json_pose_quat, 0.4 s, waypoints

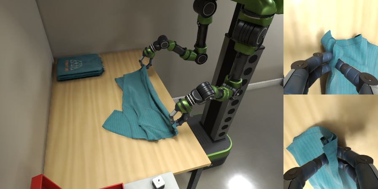R 487 -242 909, 32 3 -95, -91 28 -30, 2, tips 0 -10 144, 12 9 148, -12 10 146. L 486 342 907, 32 3 -95, 94 -15 31, 0, tips 0 12 145, 12 -5 147, -12 -5 146. Base. Camera 874 994 1716, -22 -74 -64, -96 28 1
{"right": {"position": [0.487, -0.242, 0.909], "rotation": [0.140, -0.593, 0.788, -0.085], "gripper": 0.002, "thumb": [0.000, -0.010, 0.144], "index": [0.012, 0.009, 0.148], "middle": [-0.012, 0.010, 0.146]}, "left": {"position": [0.486, 0.342, 0.907], "rotation": [0.093, 0.746, 0.646, 0.133], "gripper": 0.000, "thumb": [0.000, 0.012, 0.145], "index": [0.012, -0.005, 0.147], "middle": [-0.012, -0.005, 0.146]}, "base": [0.000, 0.000, 0.000]}

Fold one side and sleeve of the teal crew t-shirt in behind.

{"right": {"position": [0.458, -0.243, 0.870], "rotation": [0.112, -0.596, 0.792, -0.070], "gripper": 0.000, "thumb": [0.000, 0.020, 0.125], "index": [0.012, -0.021, 0.131], "middle": [-0.012, -0.017, 0.132]}, "left": {"position": [0.458, 0.342, 0.869], "rotation": [0.074, 0.749, 0.650, 0.106], "thumb": [0.000, -0.022, 0.123], "index": [0.012, 0.022, 0.130], "middle": [-0.012, 0.022, 0.131]}}
